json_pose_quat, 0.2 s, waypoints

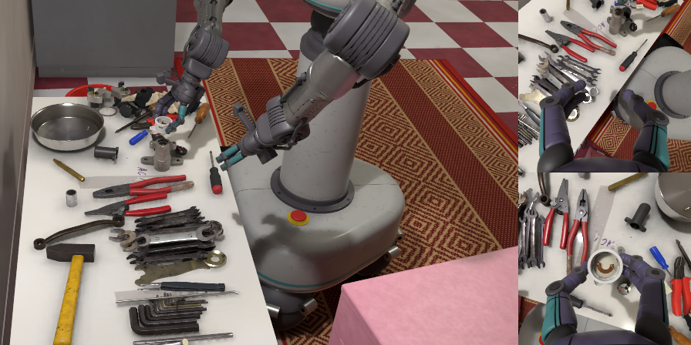R 331 -8 106, 47 17 -87, 35 -94 0, 27, tips 0 -19 96, 8 19 96, -8 19 96. L 235 198 165, 31 -54 -78, -84 -55 4, 40, tips 0 26 96, 8 -25 97, -8 -25 97. Camera 475 1153 838, -24 -78 -58, -97 21 11
{"right": {"position": [0.331, -0.008, 0.106], "rotation": [0.046, -0.951, -0.170, -0.255], "gripper": 0.027, "thumb": [0.000, -0.019, 0.096], "index": [0.008, 0.019, 0.096], "middle": [-0.008, 0.019, 0.096]}, "left": {"position": [0.235, 0.198, 0.165], "rotation": [0.174, 0.833, -0.443, 0.281], "gripper": 0.040, "thumb": [0.000, 0.026, 0.096], "index": [0.008, -0.025, 0.097], "middle": [-0.008, -0.025, 0.097]}}

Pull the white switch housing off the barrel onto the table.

{"right": {"position": [0.322, -0.009, 0.106], "rotation": [0.053, -0.945, -0.199, -0.253], "gripper": 0.013, "thumb": [0.000, -0.011, 0.093], "index": [0.008, 0.012, 0.095], "middle": [-0.008, 0.013, 0.095]}, "left": {"rotation": [0.177, 0.833, -0.444, 0.278], "middle": [-0.008, -0.026, 0.097]}}
